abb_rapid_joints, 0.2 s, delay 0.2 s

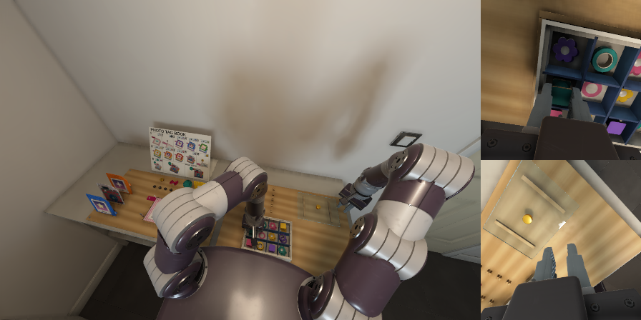R joints 25 49 -8 108 0 31 15, 444 -367 1025, 1 0 -100, -64 -77 0, 20. L joints -35 27 59 89 0 5 35, 302 19 889, 0 0 -100, 0 -100 0, 26. Torso joints 837. Base. Camera 20 15 1712, 65 14 -74, 21 -98 0
T_ROB_R: MoveAbsJ [24.9,48.9,-8.3,108.1,0.2,30.9,14.5], vmax, fine, tool0;
T_ROB_R: g_MoveTo 19.5;
T_ROB_L: MoveAbsJ [-35.0,26.7,59.0,88.9,0.0,5.0,35.0], vmax, fine, tool0;
T_ROB_L: g_MoveTo 26.0;
Set_torso [837.3];
Set_base [0.0,0.0,0.0];

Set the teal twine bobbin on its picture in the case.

T_ROB_L: MoveAbsJ [-35.1,30.0,59.7,86.5,-0.2,2.9,35.3], vmax, fine, tool0;
T_ROB_L: g_MoveTo 0.0;
Set_base [0.2,0.2,0.0];
